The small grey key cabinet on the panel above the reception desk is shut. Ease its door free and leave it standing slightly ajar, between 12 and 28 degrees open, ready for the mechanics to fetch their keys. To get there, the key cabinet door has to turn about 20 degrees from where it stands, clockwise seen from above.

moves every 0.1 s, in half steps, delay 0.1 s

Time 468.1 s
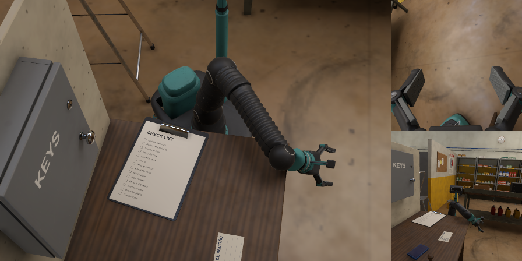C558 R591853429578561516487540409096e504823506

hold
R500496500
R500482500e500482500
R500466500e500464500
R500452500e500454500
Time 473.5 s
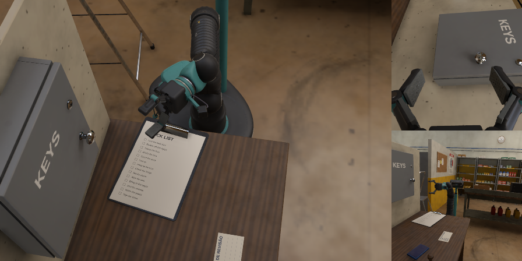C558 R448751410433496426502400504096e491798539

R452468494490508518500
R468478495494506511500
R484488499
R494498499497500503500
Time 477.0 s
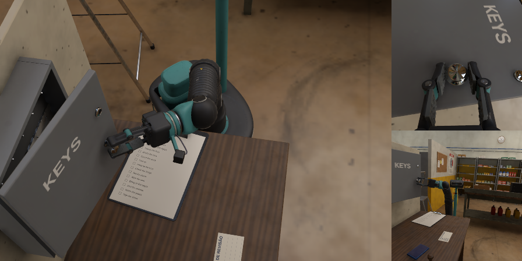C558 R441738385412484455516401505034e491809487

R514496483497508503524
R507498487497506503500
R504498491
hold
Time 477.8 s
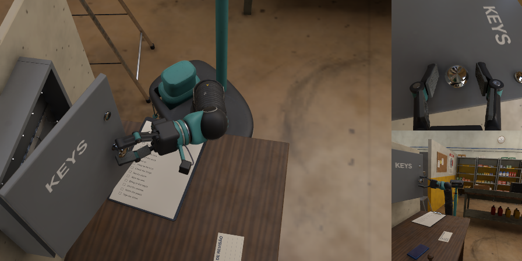C558 R443738383411483459517402505058e492815477

hold
hold
hold
R513502507500500500538
R528504514
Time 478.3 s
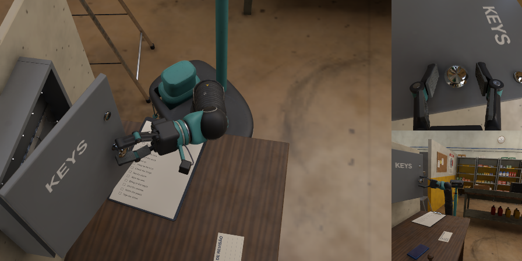C558 R443738383411483458517402505058e493814478

R548506525
R564514528
R580514537
R585516541
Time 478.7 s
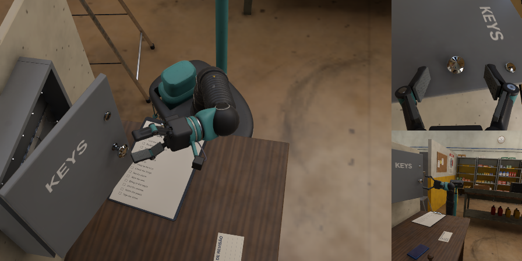C558 R454740388411482458517402505096e497807491

R582516538
R573514532
R554510524
R535506518
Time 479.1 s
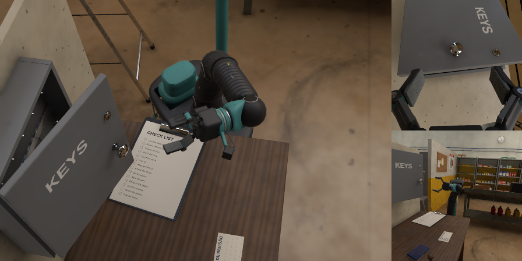C558 R471743396411482458517402505096e501804500

R517504508
hold
hold
hold
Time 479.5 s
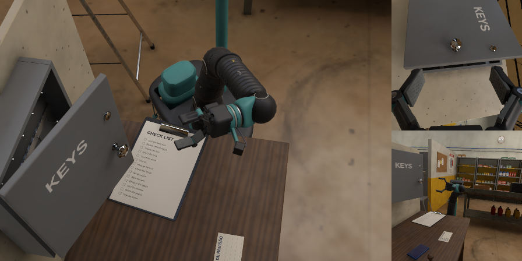C558 R474744397411482458517402505096e501804500

hold
hold
hold
hold
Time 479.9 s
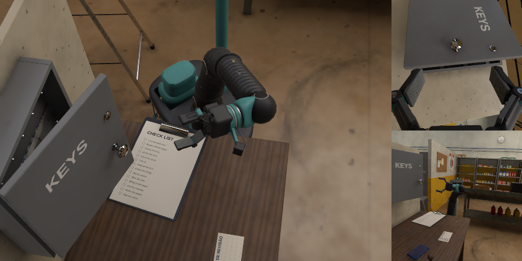C558 R474744397411483458517402505096e501804500

hold
hold
hold
hold
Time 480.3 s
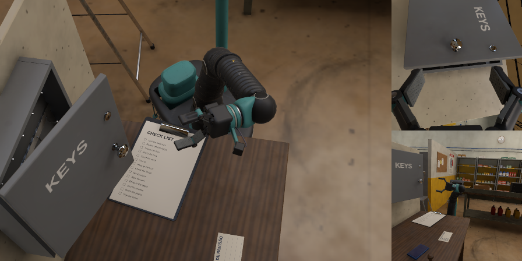C558 R474744397411483458517402505096e501804500

done
